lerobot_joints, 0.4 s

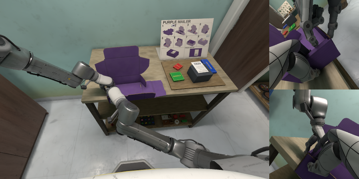R joints 14 9 -58 106 -33 -52 52, 535 100 893, 49 24 -84, 76 36 54, 18, tips 15 29 133, 16 80 135, 7 47 74, -11 44 66. L joints 86 43 -133 88 19 19 50, 612 120 840, 7 0 -100, 0 100 0, 5, tips 17 -40 134, 25 -61 135, 7 -60 136, -11 -60 130. Torso joints 786. Base. Head -5 52. Camera 128 -6 1477, 61 -6 -79, -9 -100 0
{"right_j1.pos": 13.6, "right_j2.pos": 9.0, "right_j3.pos": -57.9, "right_j4.pos": 106.0, "right_j5.pos": -32.8, "right_j6.pos": -51.8, "right_j7.pos": 52.1, "right_grip.pos": 17, "right_thumb_x.pos": 15.2, "right_thumb_y.pos": 29.5, "right_thumb_z.pos": 133.0, "right_index_x.pos": 16.2, "right_index_y.pos": 79.9, "right_index_z.pos": 134.9, "right_middle_x.pos": 6.6, "right_middle_y.pos": 47.0, "right_middle_z.pos": 74.2, "right_ring_x.pos": -10.8, "right_ring_y.pos": 44.4, "right_ring_z.pos": 65.7, "left_j1.pos": 86.3, "left_j2.pos": 43.3, "left_j3.pos": -133.1, "left_j4.pos": 88.1, "left_j5.pos": 18.6, "left_j6.pos": 18.6, "left_j7.pos": 50.1, "left_grip.pos": 4, "left_thumb_x.pos": 16.8, "left_thumb_y.pos": -39.7, "left_thumb_z.pos": 133.8, "left_index_x.pos": 24.9, "left_index_y.pos": -60.6, "left_index_z.pos": 135.0, "left_middle_x.pos": 7.0, "left_middle_y.pos": -60.3, "left_middle_z.pos": 135.6, "left_ring_x.pos": -11.1, "left_ring_y.pos": -59.6, "left_ring_z.pos": 130.3, "t1.pos": 785.7, "forward.pos": 0.0, "left.pos": 0.0, "turn_left.pos": 0.0, "pan.pos": -5.3, "tilt.pos": 52.4}

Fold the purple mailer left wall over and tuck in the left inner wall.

{"right_j1.pos": 14.2, "right_j2.pos": 8.9, "right_j3.pos": -58.0, "right_j4.pos": 104.9, "right_j5.pos": -31.1, "right_j6.pos": -52.5, "right_j7.pos": 51.7, "right_grip.pos": 2, "right_thumb_x.pos": 15.2, "right_thumb_y.pos": 32.2, "right_thumb_z.pos": 133.0, "right_index_x.pos": 17.5, "right_index_y.pos": 71.3, "right_index_z.pos": 134.0, "right_middle_x.pos": 6.6, "right_middle_y.pos": 47.0, "right_middle_z.pos": 74.1, "right_ring_x.pos": -10.8, "right_ring_y.pos": 43.7, "right_ring_z.pos": 66.3, "left_j1.pos": 86.6, "left_j2.pos": 43.3, "left_j3.pos": -133.2, "left_j4.pos": 88.2, "left_j5.pos": 18.6, "left_j6.pos": 18.9, "left_j7.pos": 50.3, "left_grip.pos": 7, "left_thumb_x.pos": 16.8, "left_thumb_y.pos": -38.7, "left_thumb_z.pos": 133.8, "left_index_x.pos": 24.8, "left_index_y.pos": -61.8, "left_index_z.pos": 135.0, "left_middle_x.pos": 7.0, "left_middle_y.pos": -61.3, "left_middle_z.pos": 135.6, "left_ring_x.pos": -11.1, "left_ring_y.pos": -61.4, "left_ring_z.pos": 130.3, "t1.pos": 785.1, "forward.pos": 0.0, "left.pos": 0.0, "turn_left.pos": 0.0, "pan.pos": -5.2, "tilt.pos": 52.4}
